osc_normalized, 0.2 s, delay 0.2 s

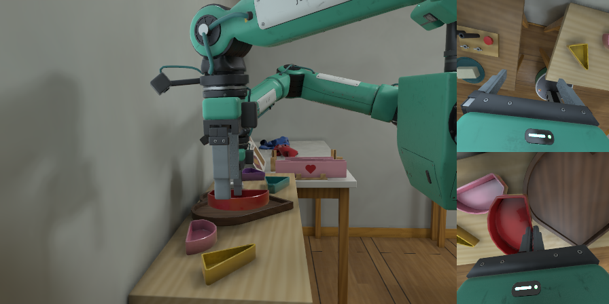R 596 -58 101, 0 0 -100, -1 -100 0, 4. L 558 435 247, 0 0 -100, 0 -100 0, 110. Base. Camera 486 992 376, 12 -98 -15, -99 -12 -3

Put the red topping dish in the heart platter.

[0.093, -0.152, -0.005, -0.003, 0.003, -0.598, 1.00, 0.000, 0.000, 0.000, 0.000, 0.000, 0.000, -1.00, 0.000, 0.000, 0.000]
